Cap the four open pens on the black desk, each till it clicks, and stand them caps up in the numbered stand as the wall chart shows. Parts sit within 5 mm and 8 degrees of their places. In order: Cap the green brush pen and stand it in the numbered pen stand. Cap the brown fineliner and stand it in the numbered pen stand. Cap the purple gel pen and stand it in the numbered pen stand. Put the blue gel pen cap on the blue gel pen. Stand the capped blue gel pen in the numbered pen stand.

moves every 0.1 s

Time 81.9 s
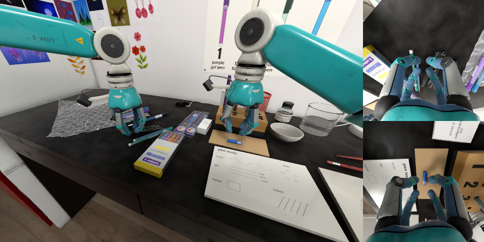C530 R536549325500600500591500541030t500478623i522500623m500522623r478500623e579521273 L461555331500600500401500517020t500517623i517500623m500483623r483500623e399487298

L483510486
L488511490
L494510494
L499508497
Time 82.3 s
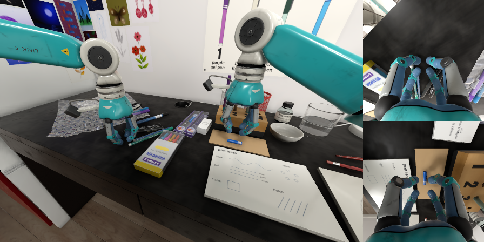C530 R536549325500600500591500541030t500478623i522500623m500522623r478500623e579521273 L456559328500600500401500517020t500517623i517500623m500483623r483500623e394489295

L502505496
L504501494
L505499492
L505499492
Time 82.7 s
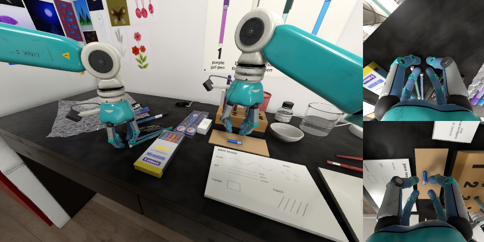C530 R536549325500600500591500541030t500478623i522500623m500522623r478500623e579521273 L458561325500600500401500517020t500517623i517500623m500483623r483500623e394490295

L505498492
L504497493
L503492496
L502486500
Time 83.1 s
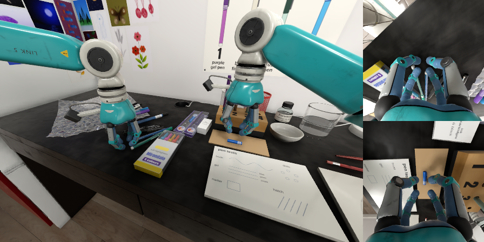C530 R536549325500600500591500541030t500478623i522500623m500522623r478500623e579521273 L460559323500600500401500517020t500517623i517500623m500483623r483500623e394490296

L506484507
L512486513
L518489516
L518492516
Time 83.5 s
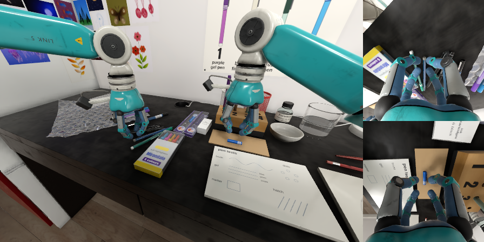C530 R536549325500600500591500541030t500478623i522500623m500522623r478500623e579521273 L465554329500600499401500517020t500517623i517500623m500483623r483500623e399488298

L514495512
L509497507
L505498502
L501498500
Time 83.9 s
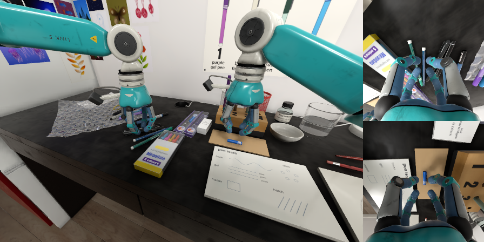C530 R536549325500600500591500541030t500478623i522500623m500522623r478500623e579521273 L469553332500600499401500517020t500517623i517500623m500483623r483500623e404488300

hold
hold
R503507499500501500500e507500498 L500504500501499500500
R506515499500502500500e513500497 L500510500
R508518499500502500500e515499497 L500511499500499500500
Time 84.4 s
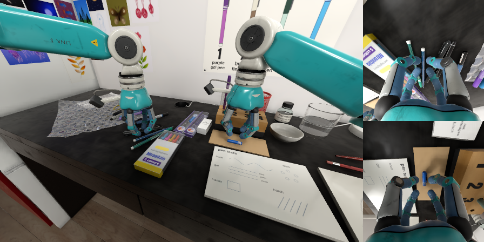C530 R537551325500600500592500540030t500478623i522500623m500522623r478500623e582521272 L469555332500600500401500516020t500517623i517500623m500483623r483500623e405489300

R506515499500502500500e513498498 L500508499
R503512499e509498499 L499507499
R501509499e506499500 L500507499
R500508500e505498500 L500507500
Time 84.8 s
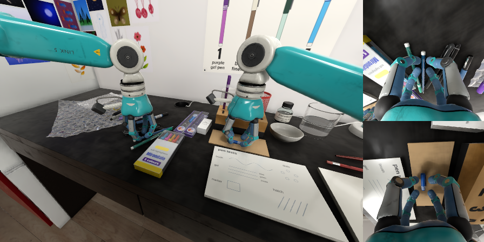C530 R539559325500600499592500538030t500478623i522500623m500522623r478500623e586520272 L469559332500600500401500516020t500517623i517500623m500483623r483500623e405491300

R500508500e504498500 L500506500
R500504499 L500503499
hold
hold
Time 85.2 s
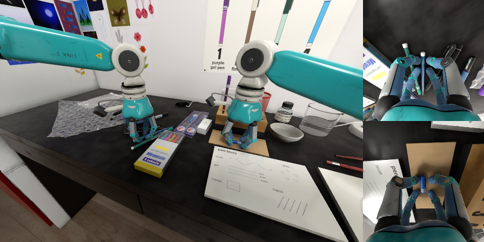C530 R539560325500600500592500538030t500478623i522500623m500522623r478500623e586519272 L469561333500600500401500516020t500517623i517500623m500483623r483500623e405492300

hold
Rt500505500i496500500m500496500r504500500 Lt500495500i496500500m500504500r504500500
hold
Ri495500500m500495500 Li496500500m500504500
Rt500506499i495500500r504500500 Lt500495500i495500500m500505500r504500500
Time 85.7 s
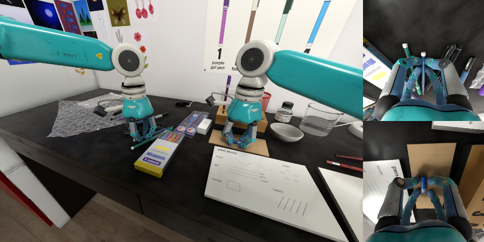C530 R538560325499600500592501538026t500480624i518500623m500520623r481500623e586519272 L469561333500600500401500516014t500513623i514500623m500486623r486500623e406492300

Rt500506499i495500500m500494499r504500500 Lt500501500i500500501m500499500r504500500
Rt500506499i495500500m500494500r504500500 Lt500501500i501500500m500499500r503500500
Rt500506499i495500500m500495500r504500500 Lt500494496i491500495m500509495r508500495
Rt500506499i495500500m500495500r504500500
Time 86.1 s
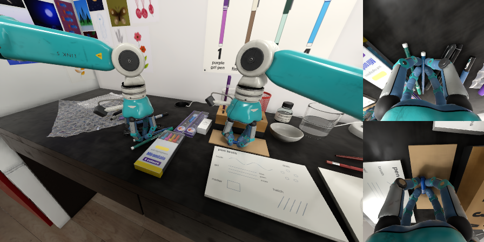C530 R538560325499600500592501538019t500483624i513500623m500515623r485500623e586519272 L469561333500600500401500516011t500512622i512500623m500488622r489500622e406492300

R503503500500501499500t500507499i495500500m500499500r505500500 Lt500493497m500509496
Rt500503498i498500499m500498499r501500499 Lt500495498r507500497
Rt500515491i481500487m500480488r519500488
Rt500526481i466500470m500465471r534500471
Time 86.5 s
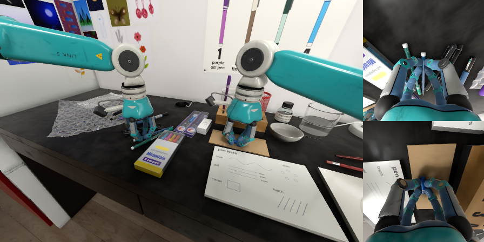C530 R538560325499600500593501538012t500486622i510500622m500512622r488500622e586519272 L469561332500600500401500516009t500511622i512500622m500488622r489500622e406492300

Rt500532473i460500457m500460458r540500458
Rt500529476m500460459r538500462
Rt500526480i460500456m500460458
Ri460500458
R502501499r537500463
hold
Rt500525481i460501456m500460459r537501463
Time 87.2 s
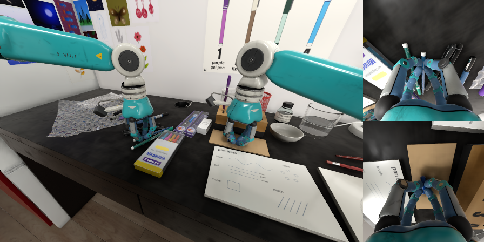C530 R538560325499600500593501538008t500490620i511500622m500512622r490500621e587519272 L469561332500600500401500516009t500511622i512500622m500488622r489500622e406492300

hold
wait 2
R501490499500499500500e505493503 L499499499
R501480499502495500500i460501456m501460458r537501463e511486507 L499496499
R500477499508482500500t500524482i460501456r537501463e517486503 L500492499
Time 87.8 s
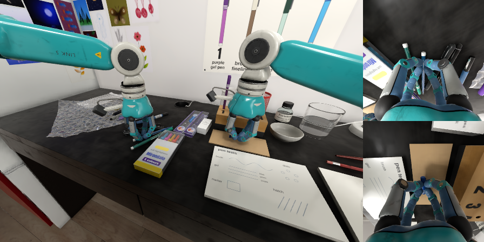C530 R539555325499600503590499544008t500490620i511500622m500512622r490500621e589516273 L469560332500600500401500516008t500510622i511500622m500489622r490500622e405491300

R500481498513468500500i460501456m501460458r537502463e522491497 L500488499
R500483498517461499500i460501456m501460458r537502463e525493494 L500485499500501500500t500495497i492500496m499508496r507500496
R500486499518459497500i460502456m501460457r537502463e526492493 L500484499t500494497i491500495m499509495r509500495
R499487499519459494500i460502455m501460457r537502463 L500482500499503500500t500493497i489500495m499511495r510500495
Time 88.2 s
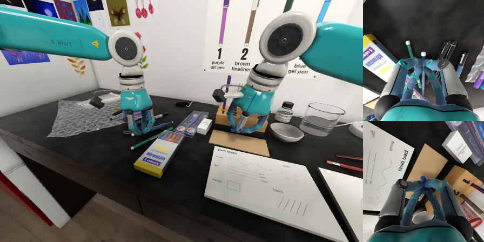C530 R538549325494596526552481583008t500490620i510500622m500512622r490500621e599513272 L469554332500600500401500517007t500510622i511500622m500489622r490500622e405489300

R498486499519460491500t500524483i460502455m501460457r537502463 L500482499499505500500t500493497i488500494m499512494r511500494
R497487500520461488500i460502455m501460457r537502463e517493494 L500482498499506499500t500492496i487500493m499513493r512500493
R497487501521462486500i460502455m501460457r537502463e516492495 L501481498499506499500t500491495i486500492m499514492r514500492
R496488501521463484500i460502455m501460457r537502463 L501482497498506500500i485500491m499515491r515500491
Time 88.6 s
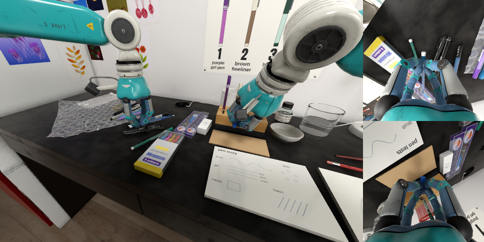C530 R537545326490588546501453588008t500490620i511500622m500512622r490500621e607509269 L469548332501600498403501524006t500509622i510500622m500489622r490500622e404485301

R495488501522464481500i460502455m501460457r537502463 L503482496498506500500t500490494i483500490m499517490r516500490
R493488501522466479500t500523483i460502454m501460456r537502463 L503481495499507499500i482500489m499518489r517500489
R493490502522468477500i460502454m501460456r537502463 L504481493499507499500t500489493i481500488m499519488r518500488
R493490503523470475500t501523484i460502454m501460456r537503463 L505480492499507499500t500488493i480500487m499520487r520500487
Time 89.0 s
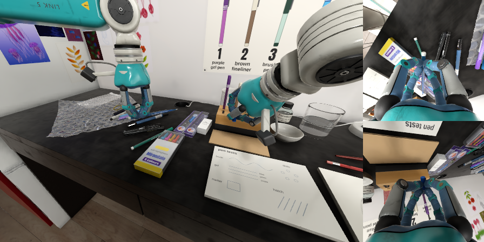C530 R534539327484571569439438550008t500490620i511500622m500512622r490500621e612503270 L471539329501600496406502535006t500509622i510500622m500490622r490500622e404481301

R492491503524472473500i460502454m501460456r537503463 L505480492498507499500t500487492i479500486m499521486r521500486
R491491503524474472500i460502454m501460456r537503463 L505481491498507499500i478500485m499522485r522500485
R491491503524476470500i460502453m501460456r537503463e497486508 L506482490498507500500t500486491i477500484m499523484r523500484
R492492503525479468500t501522485i460502453m501460456r537503463e493487510 L507482491499507500500t500485490i476500482m499524482r524500483
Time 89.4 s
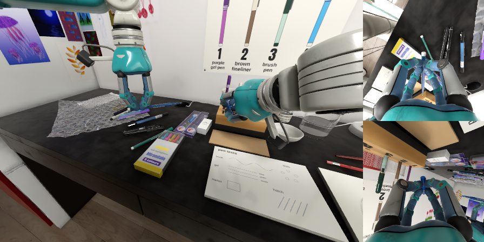C530 R531536329481549585407463500008t500490620i511500622m500512622r490500621e612497272 L473532326501600493411504545006t500509622i510500622m500490622r490500622e405478302

R491492503525481467500t501522485i460502453m501460456r537503463e491489511 L507484491499506499500i475499481m499525481r525499482
R491492503525484466500t501522485i460502453m501460455r537503463e488492511 L507487494499505499500t500484489i474499480m499526480r525499481
R491491503526486465500t501522485i460502453m501460455r537503463e485491512 L509490496499505499500t500482488i473500479m500527480r526500480
R491492503526489465500i460502452m501460455r537503463e482491513 L511494498t500482487i472500478m500528478r527500478
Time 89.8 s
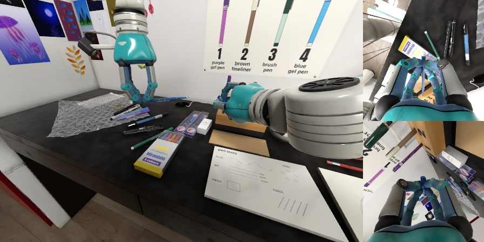C530 R527533331479528594404511475008t500490620i511500622m500512622r490500621e606493277 L476527324502600492414506551005t500509621i510500622m500490622r490500622e407475303

R490493502526492464500t501521486i460502453m501460455r536503464e478493514 L512497500
R488494501525495465500t501521486i460503452m501460455r536503463e475496514 L511498502500501500500t500480486i471500476m500529476r529500476
R486495499522497469500t501521486i460503452m501460455r536503464e473498513 L509498502t500480485i470500475m500530475r530500475
R483497497514499480500t501521486i460503452m501460455r536503464 L507498501500500500500t500479484i469500473m500531474r530500474
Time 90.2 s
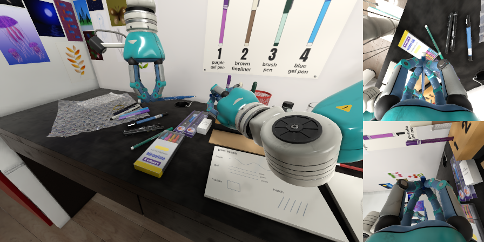C530 R521530332477502597428567482008t500490620i510500622m500512622r490500621e596490283 L481526325502600491415506552005t500508621i510500622m500490622r490500622e411475304

R481498495506500491500t501520487i460503452m501460455r536503464 L505499500i468500472m500532473r531500473
R488499496t501520487i460503452m501460455r536504464 Lt500478483i467500471m500532472r532500472
R496499498500500500500t501520487i460503451m501460454r536504464 Lt500477482i467500469m500533470r533500470
Rt501520487i459503451m501460454r536504464 Li466500468m500534469r533500469
Rt501520487i459503451m501460454r536504464 L500498499t500476481i465500467m500535468r534500468
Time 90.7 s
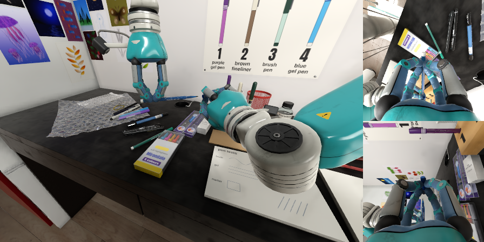C530 R517530331477500597431571484008t500490620i510500622m500512622r490500621e591492284 L482527325502600491415506552005t500508621i510500622m500490622r490500622e413475304

Rt501520488i459503451m502460454r536504464 L501498500t500475480i465500466m500535467r535500467
Rt501519488i459503451m502460454r536504464 L504499502t500475479i464500465m500536465r535500466
Rt501519488i459503451m502460454r536504465 L508501503t500474478i464500463r535500465
Rt501519488i459503451m502460454r536504465 L511500504i463500462m500536464r535500464
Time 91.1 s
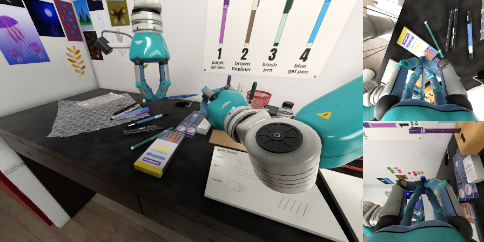C530 R517530331477500597431571484008t500490620i510500622m500512622r490500621e591492284 L484527326502600491415506552004t500508621i510500622m500491622r491500621e415476305

Rt501519488i459503450m502460453r536504464 L513499503t500473477i463500461m500536463r536500463
Rt501519488i459503450m502460453r536504464 L515498503t500473476i462500459m500537461r537500461
Rt501519489i459503450m502460454r536504465 L517499503
R497498498t501518489i459503450m502460454r536504465 L520498503
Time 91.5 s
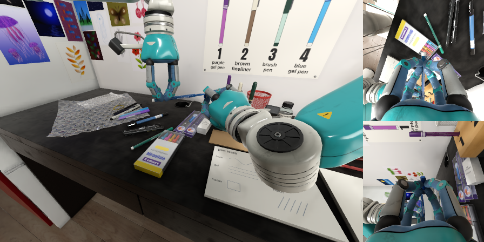C530 R519530331479500598431571485008t500490621i510500622m500512622r491500621e591492284 L489527328501600491415505552004t500508621i510500622m500491621r491500621e421476306

Rt501519489i459503450m502460454r535504466 L522497503
Rt500527477i460500457m500461459r536500462 L523496502
L521496501
L511499500
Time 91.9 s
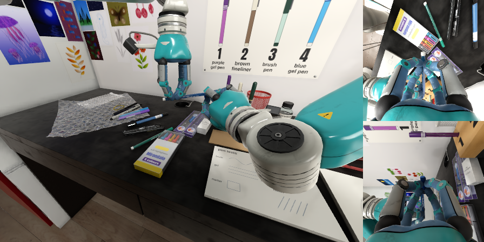C530 R519530331479500598431571485008t500490621i511500623m500512622r491500621e591492284 L495527329501600491414505552003t500508621i510500622m500491621r491500621e427475306

hold
hold
hold
L502497497
L497497496
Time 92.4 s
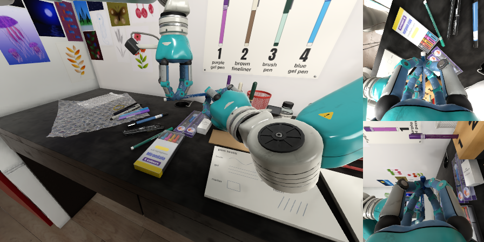C530 R519530331479500598431571485008t500490621i511500623m500512622r491500621e591492284 L495527329501600491415505552003t500508621i510500622m500491621r491500621e427475306

L493498495
L492499496
L494499497
hold
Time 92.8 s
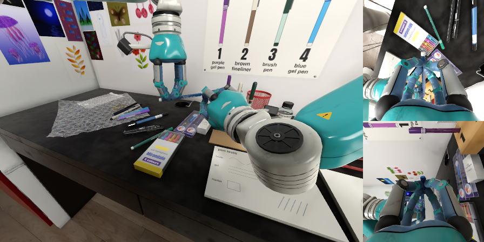C530 R517530331477500597431570484008t500490620i511500623m500512622r491500621e591492284 L492527328502600491415506552003t500508621i510500622m500491621r491500621e423476306

L500498498
hold
L499498498
L494499497
L488499496
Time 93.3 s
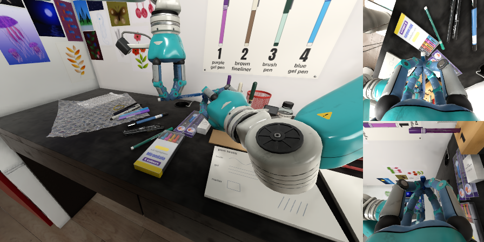C530 R517530331477500597431570484008t500490620i511500623m500512622r491500621e591492284 L491527328502600491415506552003t500508621i510500622m500491621r491500621e422475306

L485499496
L485498496
L486498496
L487499496
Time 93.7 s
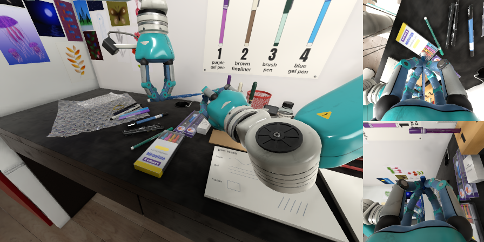C530 R517530331477500597431571484008t500490620i511500623m500512622r491500621e591492284 L485527326502600491415506552003t500508621i510500622m500491621r491500621e416475305

L492499497
hold
hold
L502500499
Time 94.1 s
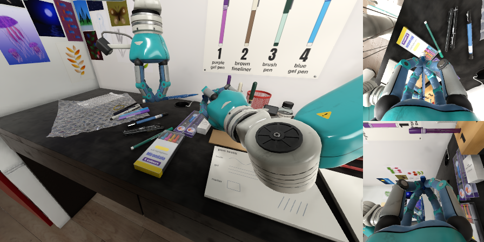C530 R517530331477500597431571484008t500490620i511500623m500512622r491500621e591492284 L483527326502600491415506552003t500508621i510500622m500491621r491500621e414475305

L504501498
L505502498
L504502498
hold
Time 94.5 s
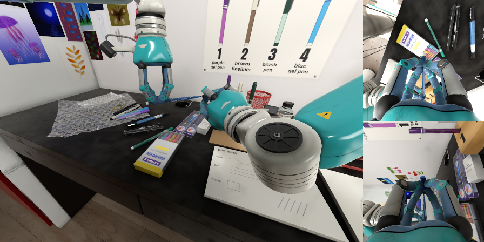C530 R517530331477500597431570484008t500490620i511500623m500512622r491500621e591492284 L485529325502600491415506552003t500508621i510500622m500491621r491500621e415476305

hold
hold
L504498500
L509498501
L511498502
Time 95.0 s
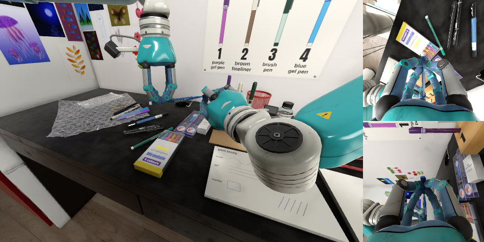C530 R517530331477500597431570484008t500490620i511500623m500512622r491500621e591492284 L488528326502600491415506552003t500508621i510500622m500491621r491500621e417476305

L509498502
L505498501
L502498499
Lt500474477m500537460r537500460
hold
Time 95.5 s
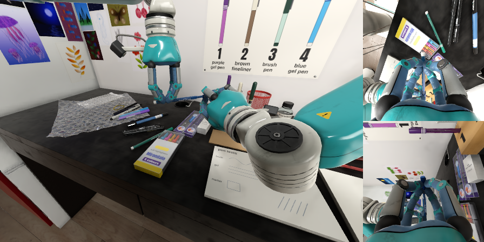C530 R517530331477500597431570484008t500490620i511500623m500512622r491500621e591492284 L489528326502600491415506552003t500508621i510500622m500491621r491500621e420476306

L501498500
L506498501
L511498502
L514498502
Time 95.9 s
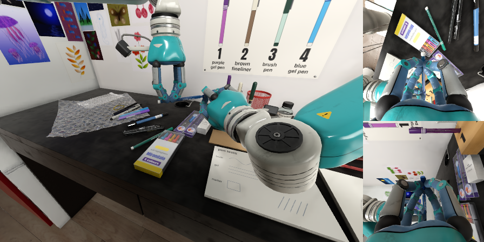C530 R517530331477500597431570484008t500490620i511500623m500512622r491500621e591492284 L493528327502600491415506552003t500508621i510500622m500491621r491500621e423476306

L513498502
L512498502
L513497502
L511497501
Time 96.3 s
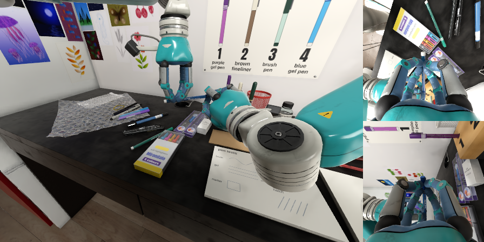C530 R519530332479500598431571486008t500490620i511500623m500512622r491500621e591491284 L496528328500600491415505552003t500508621i510500622m500491621r491500621e428476306

hold
hold
L501497498
R491498496 L496497496
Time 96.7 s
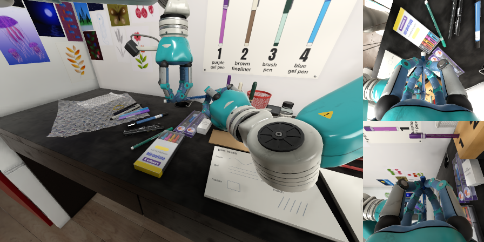C530 R519530331479500598431571485008t500490620i511500623m500512622r491500621e591491284 L495528328501600491415506552003t500508621i510500622m500491621r491500621e427476306

L492497496
L491498496
L494498497
hold
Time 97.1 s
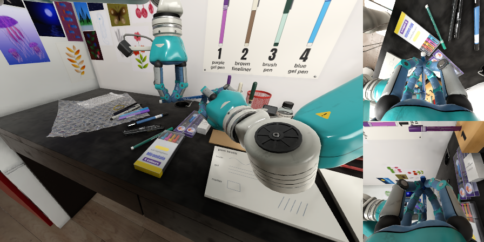C530 R516530331477500597431570483008t500490620i511500623m500512622r491500621e590492284 L493528327502600491415506552003t500508621i510500622m500491621r491500621e424476306

hold
Lt500479483i468500471m500531472r531500472
Lt500492496i487500493m500513493r512500493
Lt500501500i501500500m500499500r499500500
Lt500502500i502500500m500498500r498500500
Lt500503500i503500500m500497500r497500500
Lt500504500i504500500m500496500r497500500
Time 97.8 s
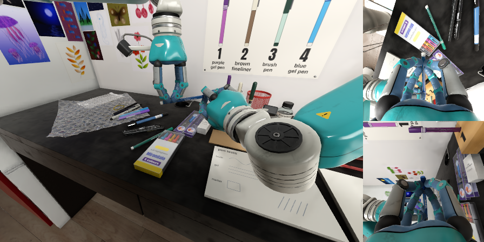C530 R517530331477500597431570484008t500490620i511500623m500512622r491500621e591492284 L493528327502600491415506552008t500510621i512500622m500489622r488500622e423476306

Lt500514502i514500501m500487501r486500500
Lt500522502i521500501m500479501r475500500
Lt500528502i527500501m500472501r470500500
Lt500523500i523500500m500476500
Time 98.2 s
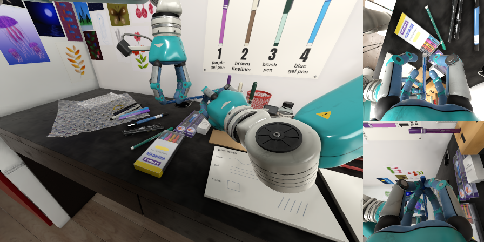C530 R517530331477500597431571484008t500490620i511500623m500512622r491500621e591492284 L492528327502600491415506552046t500530623i529500623m500471623r468500623e423476306

Lt500514500i516500500m500484500r487500500
hold
hold
Lt500501500
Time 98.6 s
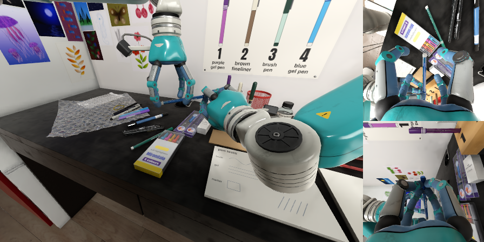C530 R517530331477500597431571484008t500490620i511500623m500512622r491500621e591492284 L492528327502600491415506552075t500545623i545500623m500456623r456500623e423476306

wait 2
L499497499
L498489499
R501498499 L497479500
R508495500500500499500 L496474504502500495500
